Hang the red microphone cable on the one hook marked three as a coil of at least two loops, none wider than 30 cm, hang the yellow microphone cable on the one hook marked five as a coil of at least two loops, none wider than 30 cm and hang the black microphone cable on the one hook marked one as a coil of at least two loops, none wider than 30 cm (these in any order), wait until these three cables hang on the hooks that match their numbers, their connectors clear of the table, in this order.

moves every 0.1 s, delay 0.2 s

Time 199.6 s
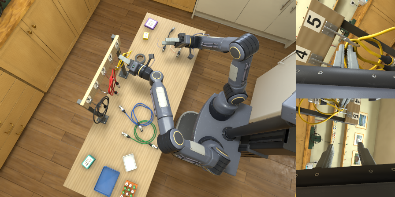C574 R520718396403479489524408469051e601672356 L461714370419507559530590530005e523698259

hold
hold
hold
hold
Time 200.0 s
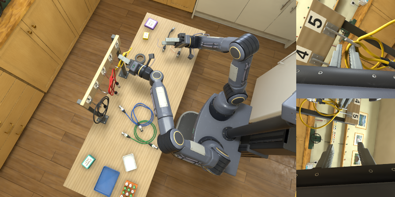C574 R520718396403479489524408469051e601672356 L461714370419507559530590531014e523698259

hold
L504501496
L508501493
L511501491
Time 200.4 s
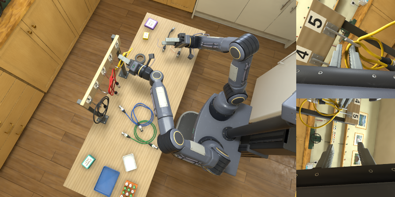C574 R520718396403479489524408469051e601672356 L461714370419507559530590531014e523698259

L513500490500500500503
L517499488
L522499484500500500514
L527501479500502500500
